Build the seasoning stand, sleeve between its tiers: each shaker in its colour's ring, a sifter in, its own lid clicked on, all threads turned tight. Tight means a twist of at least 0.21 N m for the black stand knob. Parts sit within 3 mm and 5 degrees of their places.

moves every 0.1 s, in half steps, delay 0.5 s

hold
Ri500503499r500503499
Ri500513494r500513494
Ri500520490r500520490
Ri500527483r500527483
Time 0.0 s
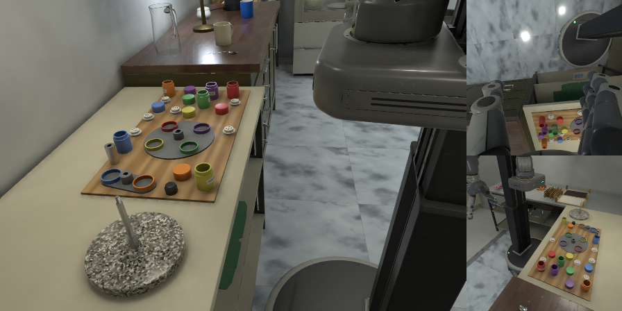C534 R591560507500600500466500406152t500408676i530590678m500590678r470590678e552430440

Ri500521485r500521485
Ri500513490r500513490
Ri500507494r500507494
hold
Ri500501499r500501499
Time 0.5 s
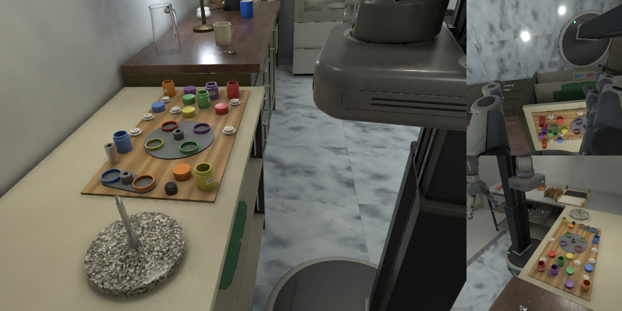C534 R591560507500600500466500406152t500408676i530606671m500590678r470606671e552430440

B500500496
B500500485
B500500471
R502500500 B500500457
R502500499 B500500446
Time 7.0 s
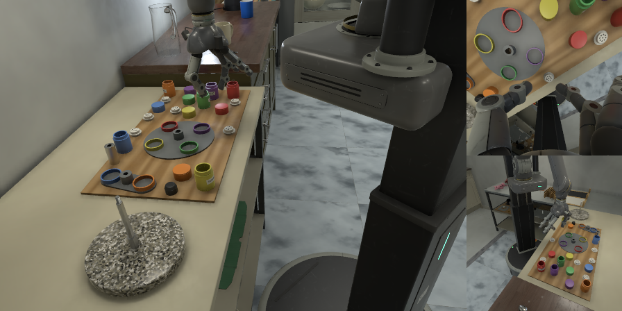C534 R472593476501600500568500573045t500464676i530625657m500533678r470625657e517442450

R477528494502488500500
R492514500
R498504500500498502500
R502500500500500502500
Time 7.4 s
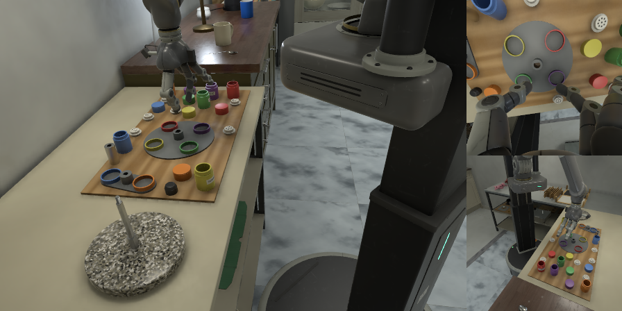C534 R452601472500600500535500594045t500464676i530625657m500533678r470625657e505453453

R502500500
R500502500
R503516497
R509532496
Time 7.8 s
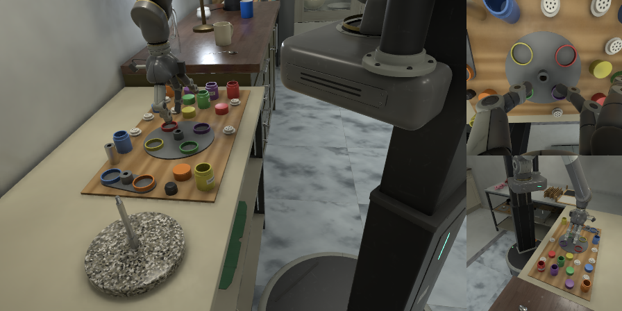C534 R447606470500600500526500596045t500464676i530625657m500533678r470625657e502457454

R507544496
R505548497
R502544500
R502538500t500504500m500496500
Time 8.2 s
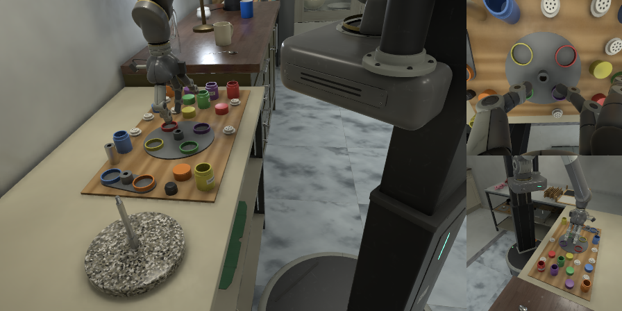C534 R447606470500600500526500596045t500464676i530625657m500533678r470625657e502457454

R502528499t500511500m500488500
R500518500t500511500m500488500
R500510500t500503500m500495499
Rt500510497i500497503m500484494r500497503
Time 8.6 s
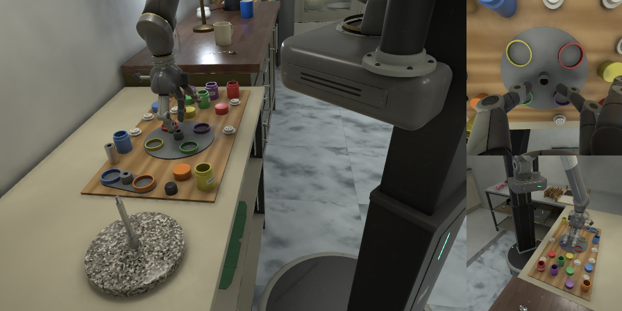C534 R448616469500600500527500596045t500464676i530625657m500533678r470625657e498464455

Rt500520492i500493506m500470486r500493506
R500500500t500526489i500491508m500463481r500491508
Ri500492506r500492506
Rt500526489i500492506m500462481r500492506
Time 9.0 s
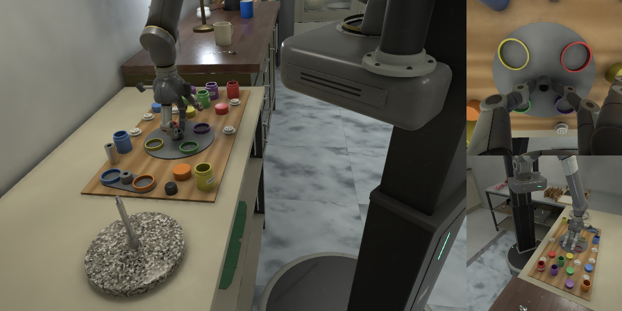C534 R448622469500600500526500596028t500472676i530625657m500524678r470625657e496467456

Ri500493505r500492506
Rr500492505
hold
R500496502
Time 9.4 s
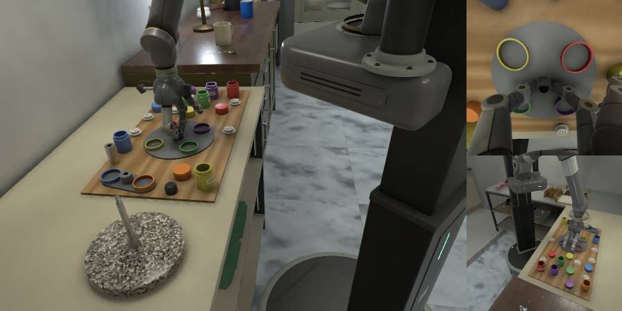C534 R448622469500600500527500596025t500474675i530619662m500522677r470619662e496467456

Ri500502499r500494503
Rr500493504
hold
Rr500495502
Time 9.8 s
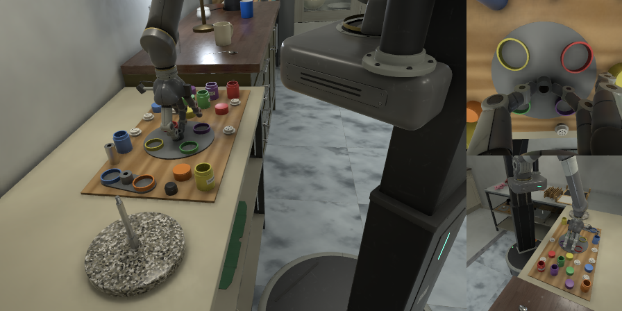C534 R448622469500600500527500596025t500474675i530606671m500522677r470607671e496467455

R500492498500498500500
R501484496
R500470490500492500500m500462482r500498501
R499454479500482500500
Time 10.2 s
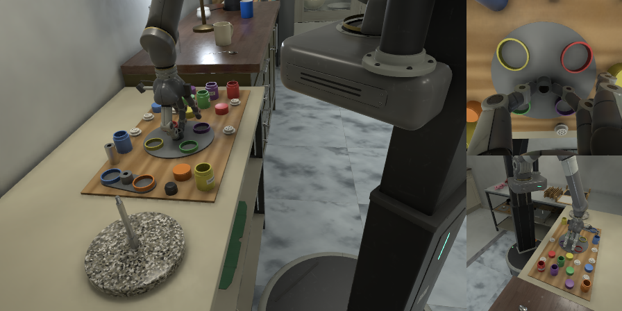C534 R448622470500600500527500596025t500474675i530607671m500522677r470600674e496467456

R497446462500468500500e523460489
R496448441500450500500
R497456427500438500500
R495462420500434500500
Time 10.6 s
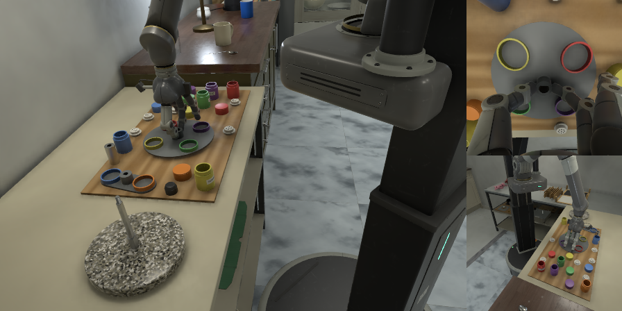C534 R448620469500600500525500597025t500474675i530608670m500522677r470596675e497465455

R495464420499432498500
R495466420499432498500
R495468420500434500500
R495466420500434500500
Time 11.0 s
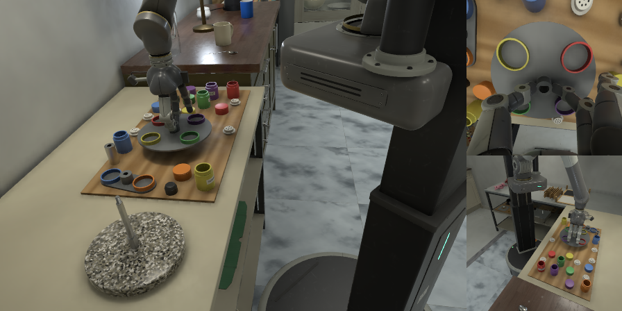C534 R448610461499600500501500600025t500474675i530608670m500523677r470595676e500458452

R495466420499432498500
R495466420499432498500e505490489
R495468420498432500500e505490489
R495468420500434500500e501490486
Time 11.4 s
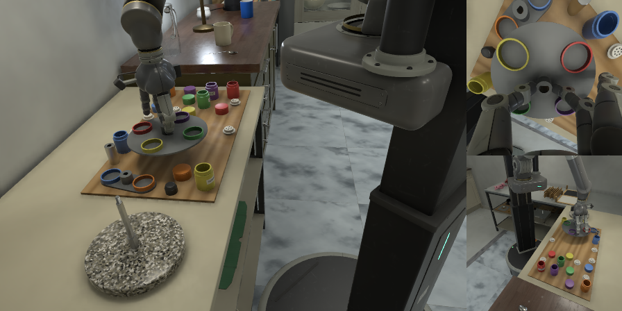C534 R446602444500600500451500587025t500474675i530608670m500523677r470595676e502452446

R495466420500434500500
R495466420498432500500
R495466420498432500500
R495466420500434500500
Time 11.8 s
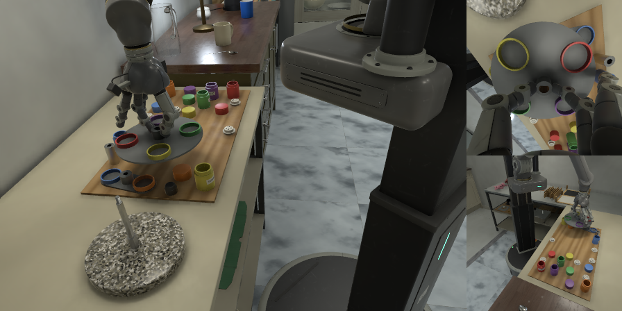C534 R445594424500600500411500545025t500474675i530608670m500523677r470595676e503447441

R495470420500432500500
R495476419500432498500
R495480419500432498500
R495482419500430500500
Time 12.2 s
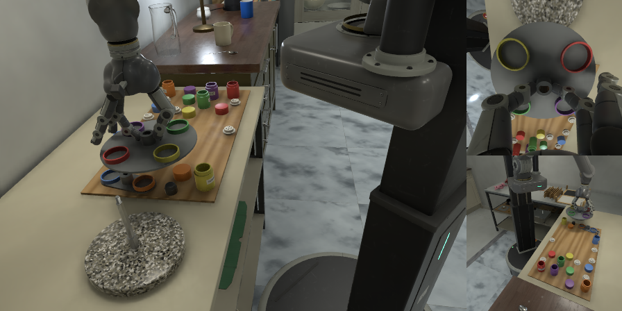C534 R444587406500600500400500495025t500474675i530608670m500523677r470595676e503445437

R496484417498430500500
R496484417498430500500e474522481
R494490424500436500500e472524481
R495502435500444502500e473524477
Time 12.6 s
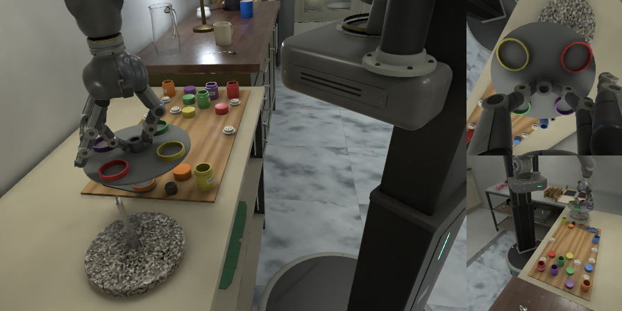C534 R443582391500600500413500451025t500474675i530608670m500523677r470595676e501446433

R498510450498458501500
R500516467498472500500
R500512484500484500500
R499506494
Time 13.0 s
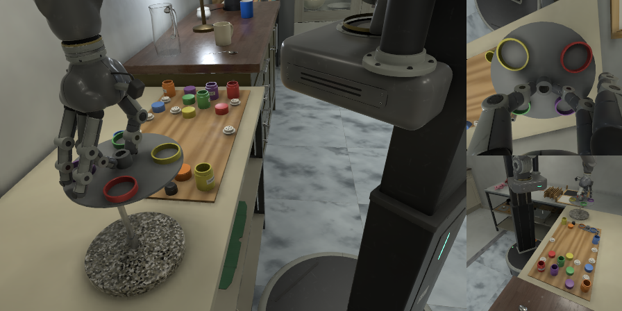C534 R441578372501600500451500413025t500474675i530608670m500523677r470595676e496449429

hold
hold
hold
R500506502498500500500
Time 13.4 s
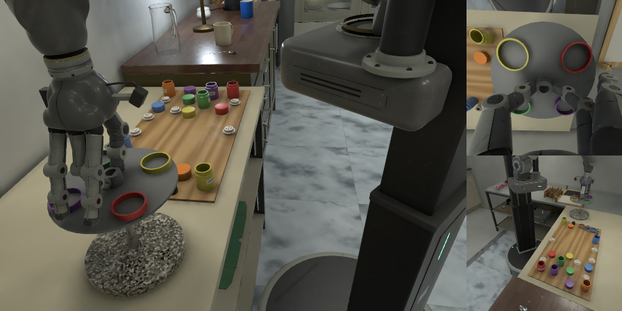C534 R441581361501600500484500401025t500474675i530608670m500523677r470595676e490455424

R500516502498502500500
R500522502498502500500
R500524500
R500526498
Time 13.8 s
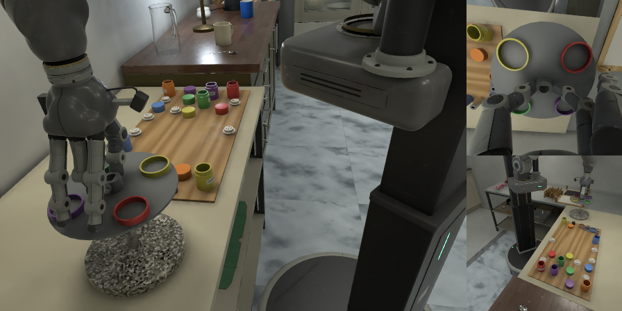C534 R440581360500600500485500401025t500474675i530608670m500523677r470595676e490455424

R502532499
R502546500
R500560502
R500566500
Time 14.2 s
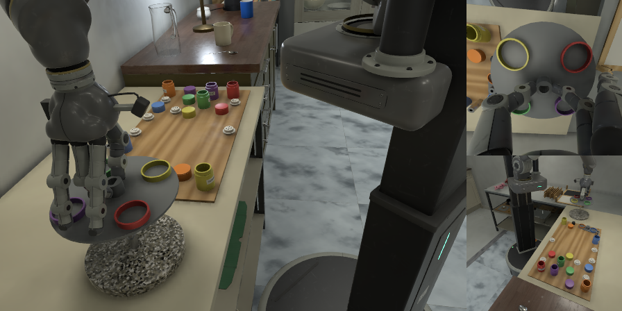C534 R440585360501600499484499401025t500474675i530608670m500523677r470595676e488457424

R502564500
R502550500
R500534500e486524499
R500516500
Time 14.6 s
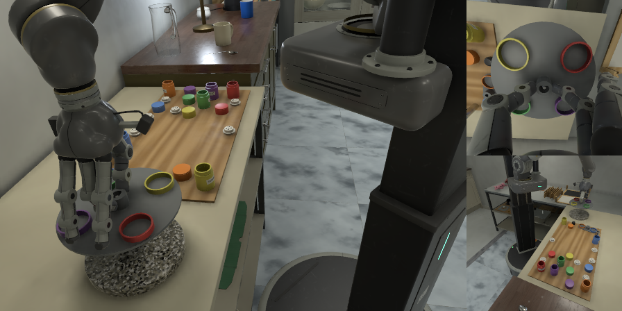C534 R440595360501600499484499401025t500474675i530608670m500523677r470595676e483463422

hold
hold
hold
Rt500525490m500463482
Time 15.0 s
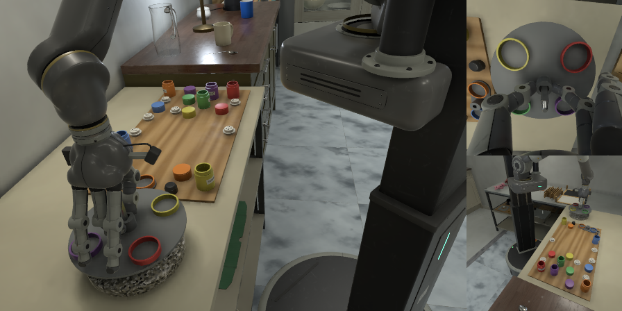C534 R440608360501600499484499401025t500474675i530608670m500523677r470595676e479470420

R500500500500498500500
R498502500500496500500
R499508498500496500500
R500516498
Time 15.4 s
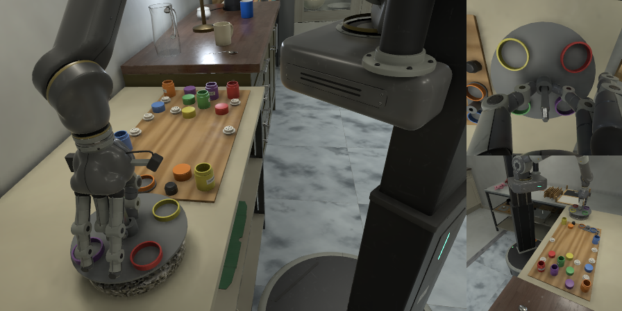C534 R440609360501600499484499401025t500474675i530608670m500523677r470595676e478471420

R502522500
R501526502
R500528502
R500526500
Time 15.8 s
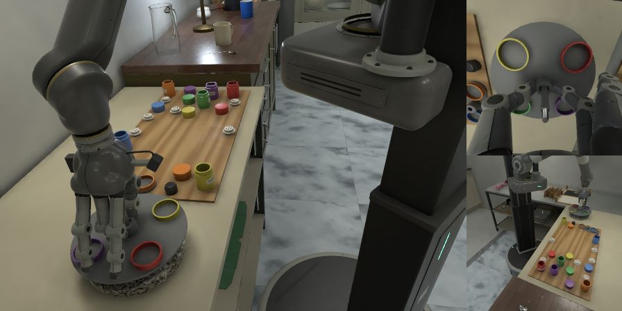C534 R440609360501600499486499401025t500474675i530608670m500523677r470595676e478471420

R500516500
R502506500
hold
hold
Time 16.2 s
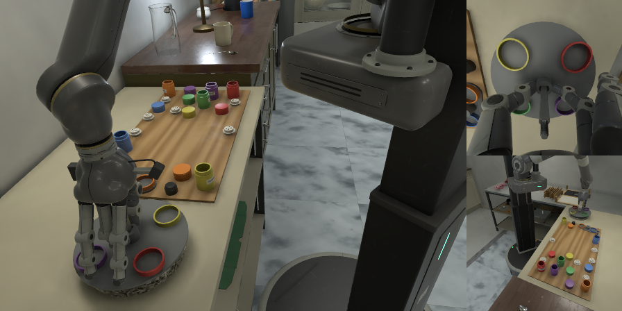C534 R440614360501600499487499401025t500474675i530608670m500523677r470595676e476475419

Rt500513496m500480493
R500498500t500499500m500499500
Rt500499500m500501500
Rt500498500m500502500
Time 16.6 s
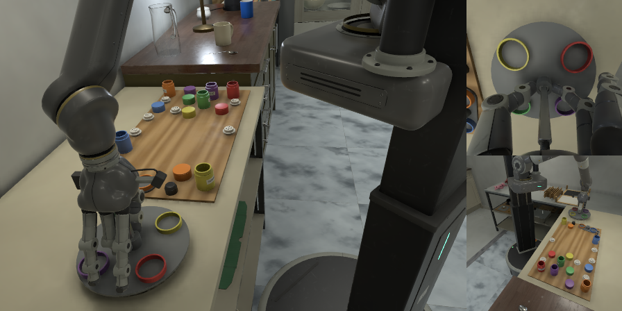C534 R440618360501600499487499401025t500474675i530608670m500523677r470595676e475477418

Rt500497500m500503500
Rt500493500i500505497m500507500r500509496
Rt500493500i500509494m500507500r500517491
Rt500496500i500507495r500518489
R502496500i500506495r500514490
R502482500i500508493r500513490
R500466500i500505496r500510492
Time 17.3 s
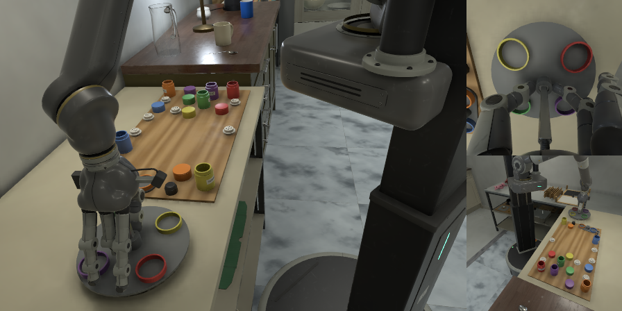C534 R440618360501600499487499401031t500471675i530608670m500526678r470595676e475477418

R500444502i500506495r500507494
R500426502i500507494m500499500
R499410506t500503500i500504496m500495499r500500501e532448522
R497402505500502500500t500499500i500504496m500499500r500501499e537446524
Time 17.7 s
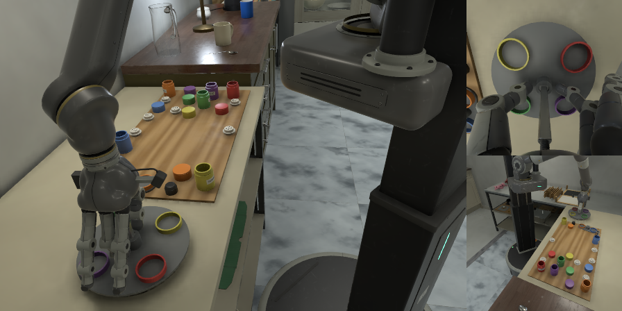C534 R440618360501600499487499401044t500465675i530616664m500533678r470614666e475477418

R495398511500504500500t500503500i500501499m500495499r500499501e542444523
R491406520500508498500t500500501i500502498m500501501r500501499
R477444550500520498500
R464486578500530498500
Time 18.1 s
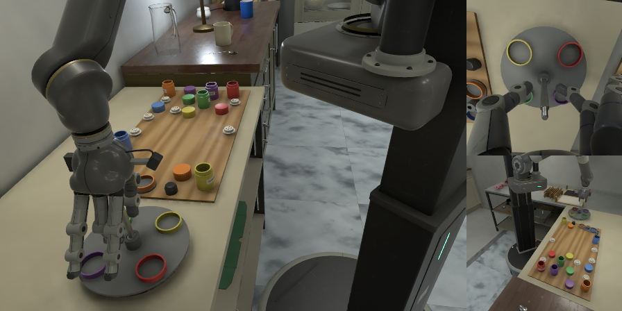C534 R440606360500600499486499401044t500465675i530621661m500533678r470624658e480469420

R459514593500536498500
R459524593500536498500m500501500
R460526593500534500500
R460526593502534500500e499524539
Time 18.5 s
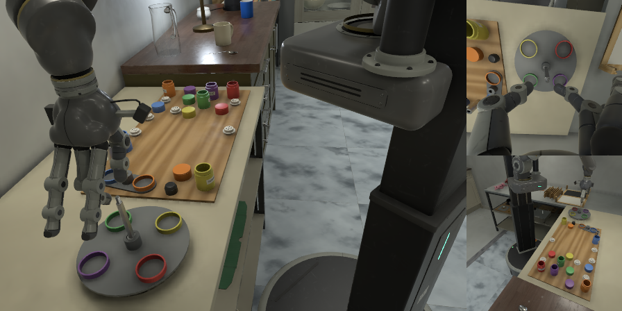C534 R439585363500600499483499401038t500467676i530624657m500529677r470624658e489456426

R459526593502536500500
R459526593500536500500
R459526591500534500500
R461526591502534500500
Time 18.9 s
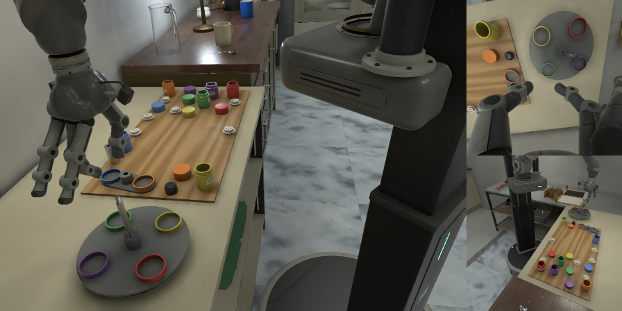C534 R430586384501600499457499410041t500466676i530625657m500531678r470624657e491458435

R461526591502534500500
R460526593501534502500
R460526593501534502500
R459524589500534500500
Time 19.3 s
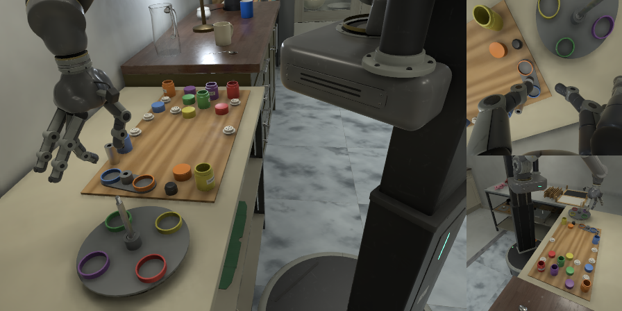C534 R421592404501600499434500425042t500466676i530625657m500532678r470624657e490464443

R464528578500530500500e490546524
R472530563501524502500
R483526543501516502500
R490520524502510500500
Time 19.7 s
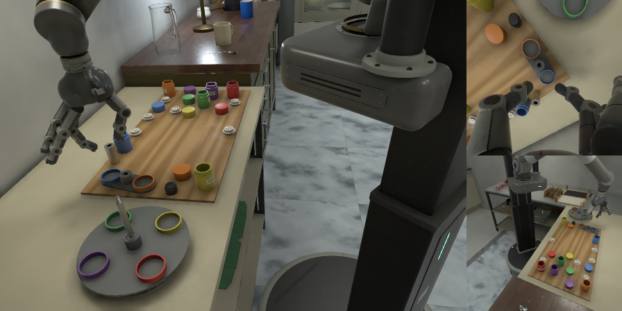C534 R413597422501600499418500442042t500466676i530625657m500532678r470624657e489470447

R495512511
hold
R500500500
hold
